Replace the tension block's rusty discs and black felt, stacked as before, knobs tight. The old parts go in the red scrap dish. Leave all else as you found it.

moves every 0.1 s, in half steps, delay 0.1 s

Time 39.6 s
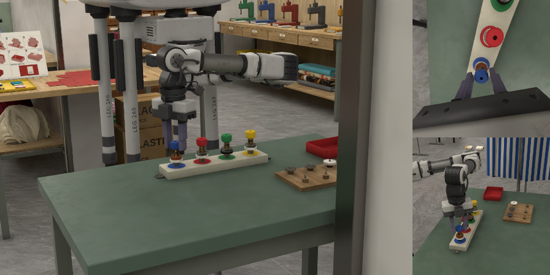C515 R477604611500600500581500442033e553561659

hold
hold
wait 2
R500500500500454500500
R500500500500406500500
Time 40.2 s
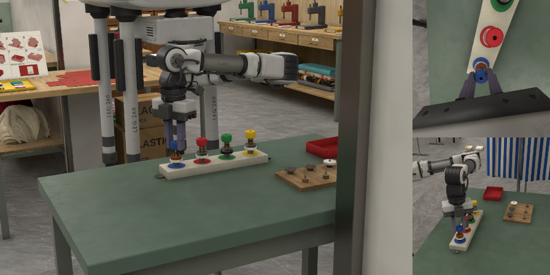C515 R477604611500600500583500445026e553560659

R500500500500386500500
R500500500500386500500
R500500500499386501500
R499500501499386501500
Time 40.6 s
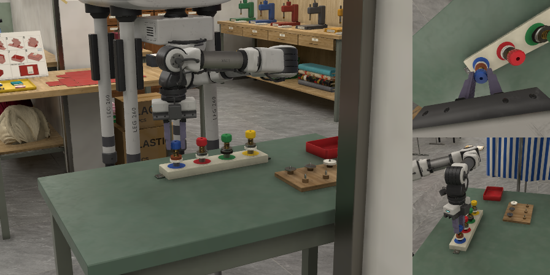C515 R477604611500600500597500523026e553556660

R499500501500386500500
R499500501499386501500
R499500501499386501500e497464511
R497500500499386501500
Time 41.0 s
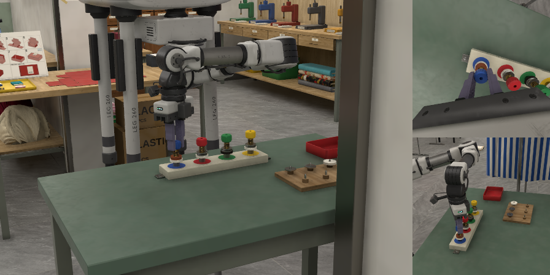C515 R477604611501600500548499588026e552550662

R497500500499384501500
R497500500499384501500
R499500499499386501500e498484507
R499500499499386501500e503500503
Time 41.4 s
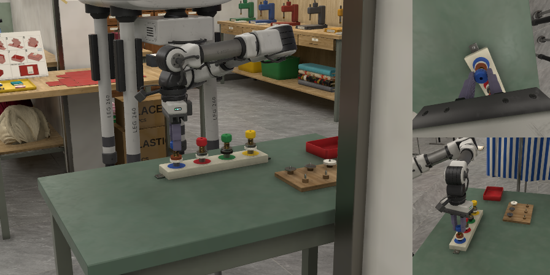C515 R477604612501600501467499594026e551542664

R499500499499386501500e501500501
R499500499499386501500e503506500
R499500499497386500500
R499500499497386500500e501500501
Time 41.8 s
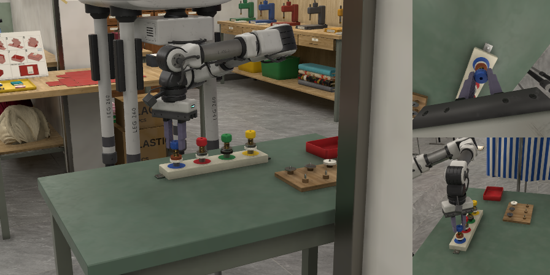C515 R477604612500600501408499539026e551542664

R499500499497384500500e503506500
R499500499497384500500e500500500
R499500499497386500500e500502500
R499500499500386500500e499496501
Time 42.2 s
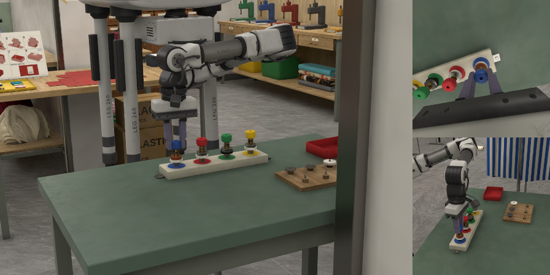C515 R477604612500600500410500457026e551541664

R499500499500386500500e500500500
R499500499499394499510e501504499
R499500499500432500500
R500500500500474500500
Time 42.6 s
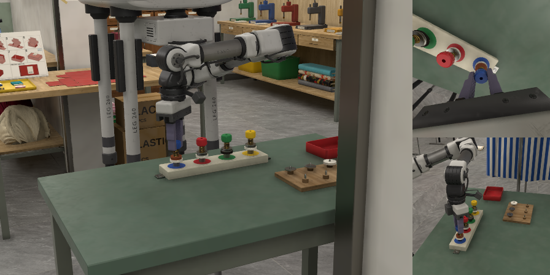C515 R477604612500600500466500406026e551542664

hold
hold
hold
R500500500500508500500
R500500500500546500500
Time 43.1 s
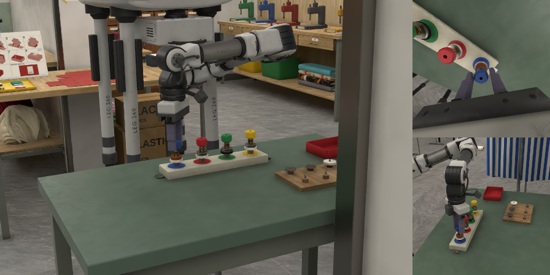C515 R477604612500600500470500405036e551542664

R500500500500588500500
R500500500500610500500
R500500500500614500500e507540490
R500500500500614500500
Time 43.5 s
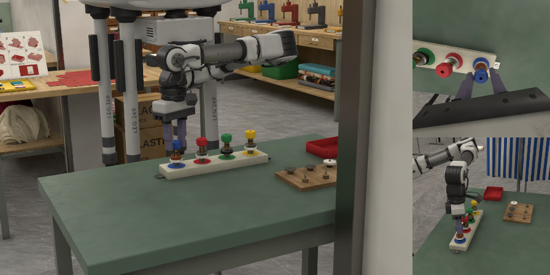C515 R477604612500600500426500433036e552546663

R501500499500614500500
R500500500499614499500
R500500500499614499500
R500500500501614499500
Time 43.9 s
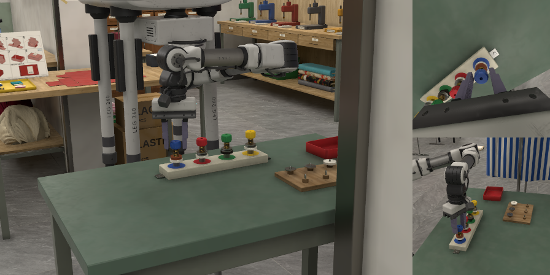C515 R477604611500600500400500510036e553553661

R500500500501614499500e500532492
R500500500500616500500
R500500500500616500500e499516496
R500500500500614500500e500488503
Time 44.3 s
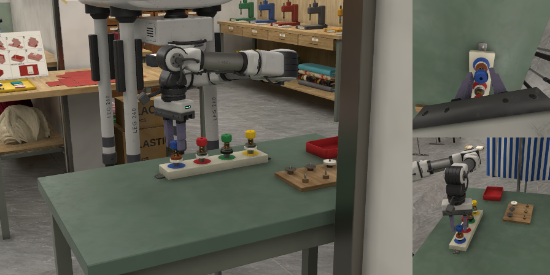C515 R477604612500600500441500581036e553559660

R500500500500614500500
R500500500500614500500
R500502500501614499500e499498499
R499500499500614497500e499482501
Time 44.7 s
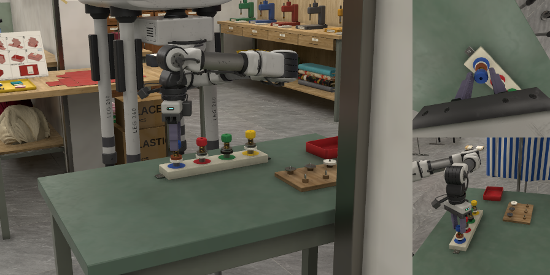C515 R477604612500600500521500598036e553560660

R500498500500614500500
R500500500500614500500
R500502500500614500500e500500500
R500500500500616500500e501486504
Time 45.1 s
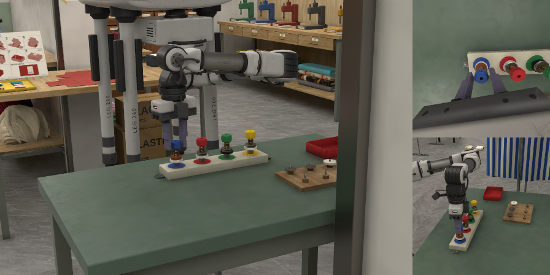C515 R477604611500600500586500551036e553560660

R500498500499614499500
R500500500500614497500
R500502500501608499500
R500500500500568500500
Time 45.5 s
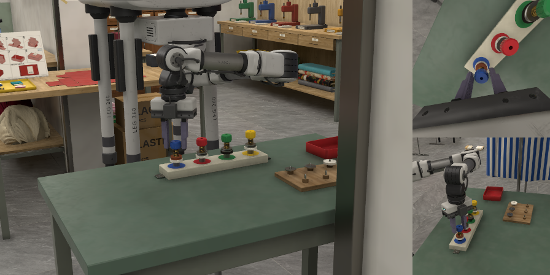C515 R477604611500600500595500469036e553560660

R500500500500526500500
hold
R500500500500500500480
hold
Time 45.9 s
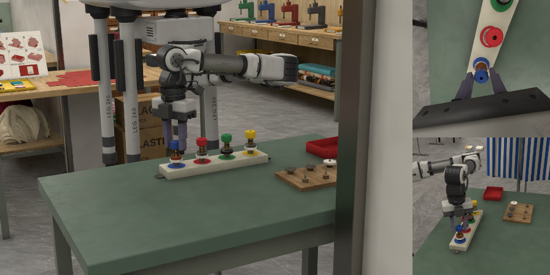C515 R477604611500600500581500442036e552561659

hold
hold
hold
hold
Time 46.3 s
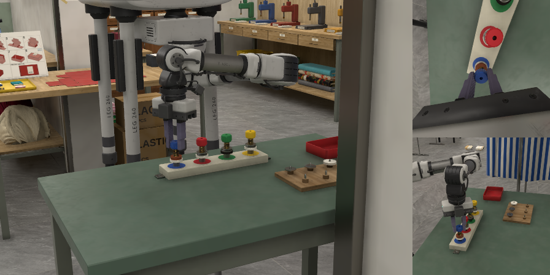C515 R477604611500600500581500442026e553561659

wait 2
R500500500500452500500
R500500500500406500500
R500500500500388500500
R500500500499386501500
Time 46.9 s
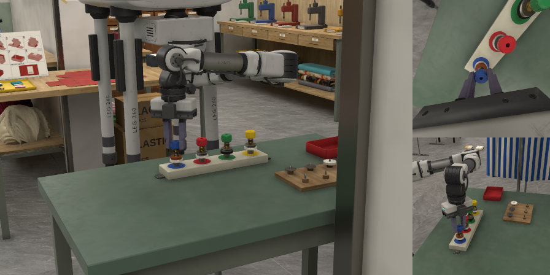C515 R477604611500600500598499482026e553559660

R500500500499386501500
R500500500500386500500
R499500501499386501500
R499500501499384501500
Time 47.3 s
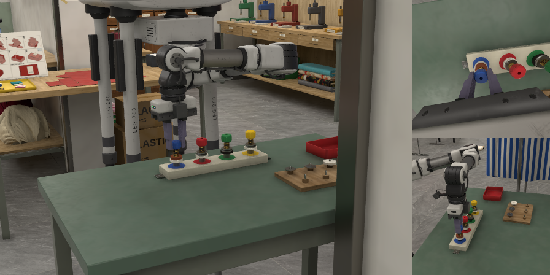C515 R477604611501600500580499560026e552554661

R499500501499384501500
R499500499499386501500
R499500499499386501500
R499500499499386501500
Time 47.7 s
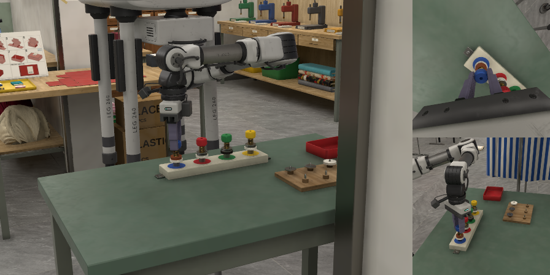C515 R477604612501600501508499600026e552547662

R499500499499386501500
R499500499499386501500e501488507
R499500499497386500500e503500503
R499500499497386500500e503500503
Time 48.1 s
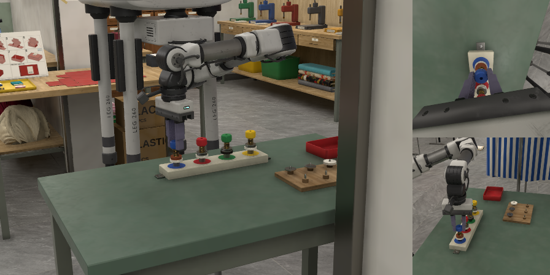C515 R477604612500600501431499573026e551541664

R499500499497384500500e503506500
R499500499497384500500
R499500499497386500500e501500501
R499500499497386500500e503506500
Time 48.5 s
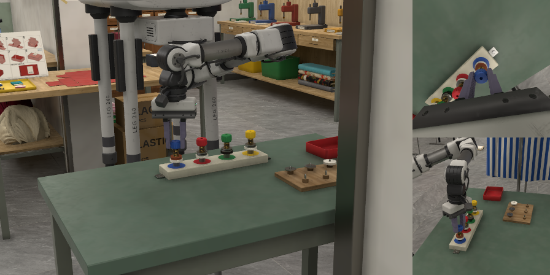C515 R477604612500600501400500497026e551541664

R499500499499386499500e500498500
R499498499500386500500e501504499
R499498499499386501500
R499496499500386500500e499494501
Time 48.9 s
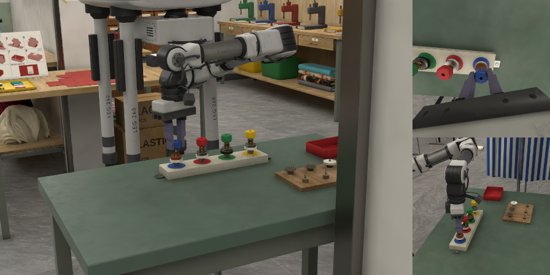C515 R477604612500600500435500424026e551542664

R499496499500386500500e500500500
R499494499499392501500e499494501
R500494500500432500500
R500498500500474500500
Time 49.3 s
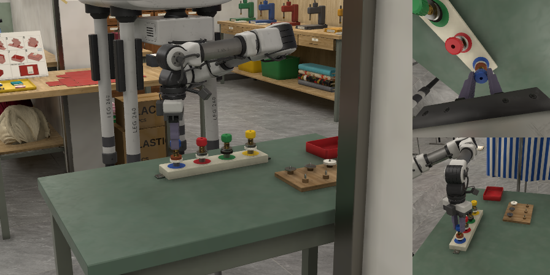C515 R477603611500600500507500400026e551541664

hold
hold
R500490500
R504480499
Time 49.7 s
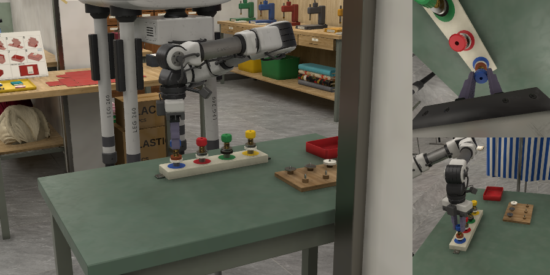C515 R477603611500600500512500401026e551540665

R519482493
R537490487
R564496477
R587498469
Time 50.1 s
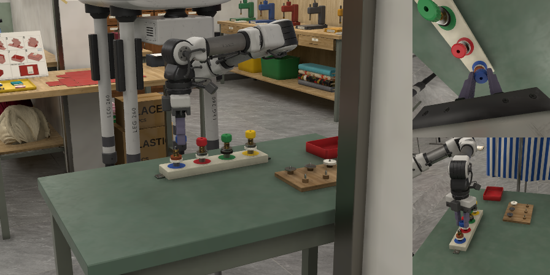C515 R482600609500600500512500401026e552539667

R600500465
R603500463
R603500463
R603500463e517518520
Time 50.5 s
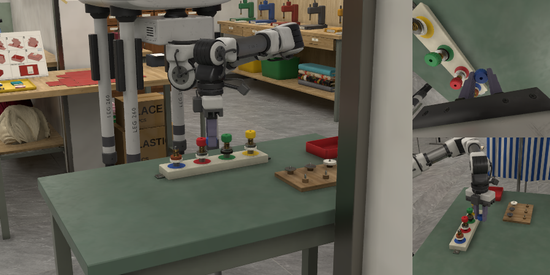C515 R503600602499600500512500401026e557542674

R604500461e515520516
R605500463e511516512
R603500463e506512503
R603500463e503512500
